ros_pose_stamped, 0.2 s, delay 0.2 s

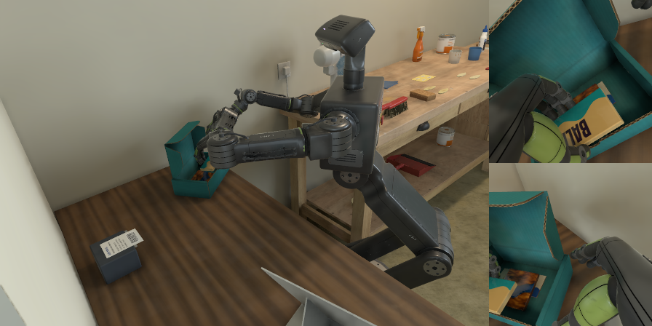R 592 -92 139, -7 70 -71, 100 9 -1, 96, tips 15 -12 123, 21 104 125, 4 107 125, -12 106 122, -28 104 102. L 554 72 108, -1 -1 -100, -100 -9 1, 50, tips 15 -13 124, 21 -77 125, 4 -77 125, -12 -77 121, -28 -73 109. Base. Camera -109 1133 778, 38 -78 -49, -92 -38 -10
right_pose: {position: {x: 0.5917, y: -0.0920, z: 0.1390}, orientation: {x: -0.624, y: -0.683, z: -0.253, w: 0.282}}
right_gripper: {position: 0.0960}
right_thumb: {thumb_x: 0.0151, thumb_y: -0.0121, thumb_z: 0.1229}
right_index: {index_x: 0.0212, index_y: 0.1044, index_z: 0.1247}
right_middle: {middle_x: 0.0038, middle_y: 0.1065, middle_z: 0.1251}
right_ring: {ring_x: -0.0121, ring_y: 0.1063, ring_z: 0.1218}
right_little: {little_x: -0.0277, little_y: 0.1043, little_z: 0.1018}
left_pose: {position: {x: 0.5536, y: 0.0723, z: 0.1084}, orientation: {x: 0.740, y: -0.673, z: -0.001, w: 0.006}}
left_gripper: {position: 0.0496}
left_thumb: {thumb_x: 0.0154, thumb_y: -0.0127, thumb_z: 0.1241}
left_index: {index_x: 0.0212, index_y: -0.0773, index_z: 0.1251}
left_middle: {middle_x: 0.0040, middle_y: -0.0771, middle_z: 0.1251}
left_ring: {ring_x: -0.0123, ring_y: -0.0768, ring_z: 0.1214}
left_little: {little_x: -0.0280, little_y: -0.0728, little_z: 0.1091}
base: {forward: 0.0000, left: 0.0000, turn_left: 0.000}

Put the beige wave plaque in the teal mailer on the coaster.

right_pose: {position: {x: 0.5922, y: -0.0922, z: 0.1387}, orientation: {x: -0.624, y: -0.683, z: -0.253, w: 0.282}}
right_thumb: {thumb_x: 0.0151, thumb_y: -0.0125, thumb_z: 0.1234}
right_index: {index_x: 0.0213, index_y: 0.1063, index_z: 0.1246}
right_middle: {middle_x: 0.0039, middle_y: 0.1064, middle_z: 0.1257}
right_ring: {ring_x: -0.0122, ring_y: 0.1065, ring_z: 0.1217}
left_pose: {position: {x: 0.6027, y: 0.0774, z: 0.0876}, orientation: {x: 0.720, y: -0.694, z: -0.003, w: 0.004}}
left_gripper: {position: 0.0349}
left_thumb: {thumb_x: 0.0152, thumb_y: -0.0369, thumb_z: 0.1200}
left_index: {index_x: 0.0205, index_y: -0.0648, index_z: 0.1231}
left_middle: {middle_x: 0.0038, middle_y: -0.0698, middle_z: 0.1240}
left_ring: {ring_x: -0.0121, ring_y: -0.0731, ring_z: 0.1208}
left_little: {little_x: -0.0279, little_y: -0.0726, little_z: 0.1091}
